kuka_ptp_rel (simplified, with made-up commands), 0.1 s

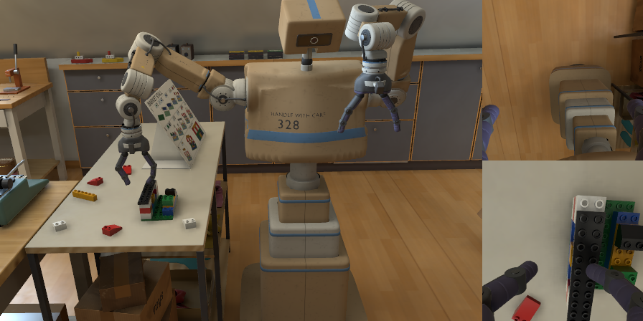R joints -1 125 -10 109 -63 28 19, 281 -542 99, 0 1 -100, -8 100 1, 49, tips 0 -34 146, 0 32 147. L joints 155 -1 -128 77 -73 67 -114, 388 128 293, 0 0 -100, 0 -100 0, 126, tips 0 75 146, 0 -74 147. Torso joints 374. Base. Camera 1529 -171 666, -93 -4 -38, -3 100 -3

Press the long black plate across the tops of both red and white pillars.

R: PTP_REL {A1 -1.09, A2 -0.04, A3 0.35, A4 -1.58, A5 0.18, A6 1.47, A7 -0.97}
R: GRIP(49.7)
